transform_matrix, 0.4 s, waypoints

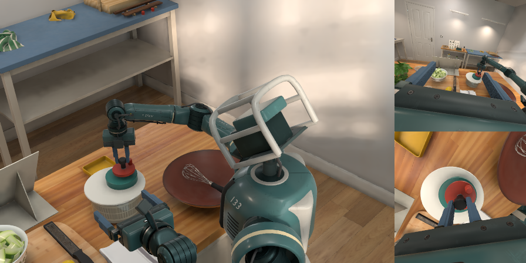R 518 -425 205, 1 0 -100, -100 -9 -1, 28. L 377 254 568, 62 -78 -7, -78 -62 -4, 110. Base. Camera 157 1150 1345, 4 -84 -55, -100 -2 -5
right matrix: 0.090 -0.996 0.009 0.518 -0.996 -0.090 0.000 -0.425 0.001 -0.009 -1.000 0.205; gripper: 0.028
left matrix: 0.008 -0.781 0.624 0.377 -0.082 -0.623 -0.778 0.254 0.997 -0.045 -0.069 0.568; gripper: 0.110
base: 0.000 0.000 0.000

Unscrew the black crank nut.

right matrix: 0.454 -0.891 0.004 0.518 -0.891 -0.454 -0.008 -0.425 0.009 0.000 -1.000 0.199; gripper: 0.000
left matrix: 0.008 -0.781 0.624 0.378 -0.082 -0.623 -0.778 0.253 0.997 -0.045 -0.069 0.568
